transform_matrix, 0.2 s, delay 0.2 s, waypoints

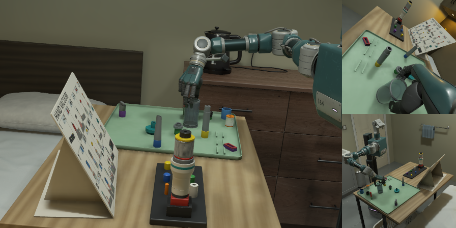R 356 -501 101, 0 -1 -100, 58 82 -1, 59, tips 15 10 124, 24 82 125, 6 86 125, -10 40 66, -22 39 59. Base. Camera 880 1192 615, -24 -92 -31, -97 23 7
matrix: -0.816 0.578 -0.002 0.356 0.578 0.816 -0.007 -0.501 -0.002 -0.007 -1.000 0.101; gripper: 0.059; thumb: 0.015 0.010 0.124; index: 0.024 0.082 0.125; middle: 0.006 0.086 0.125; ring: -0.010 0.040 0.066; little: -0.022 0.039 0.059
base: 0.000 0.000 0.000

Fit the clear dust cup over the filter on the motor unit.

matrix: -0.816 0.578 0.001 0.356 0.578 0.816 0.000 -0.501 -0.001 0.000 -1.000 0.100; gripper: 0.053; thumb: 0.016 0.011 0.124; index: 0.023 0.080 0.125; middle: 0.006 0.078 0.125; ring: -0.010 0.040 0.065; little: -0.021 0.039 0.058
